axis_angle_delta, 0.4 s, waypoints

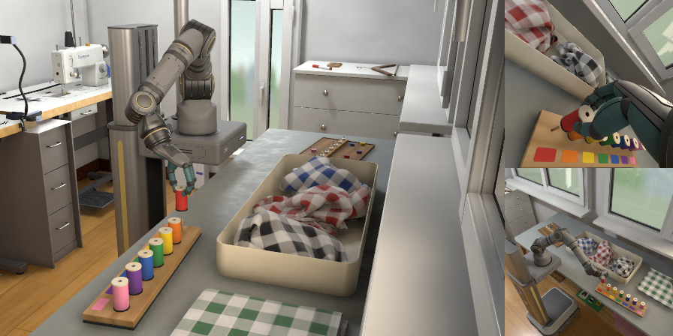R 230 -498 133, 5 -2 -100, 94 -34 5, 22, tips 13 21 104, 20 56 105, 5 56 105. Base. Camera 723 -1545 580, -28 91 -32, 95 30 2

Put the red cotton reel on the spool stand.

position: 0.0 0.1 -2.1; rotation: -0.78 -0.07 -0.63 0.1; gripper: 0.8; thumb: 0.1 1.7 -0.5; index: -0.1 -0.7 -0.2; middle: 0.0 -0.9 -0.3
base: 0.0 0.0 0.0
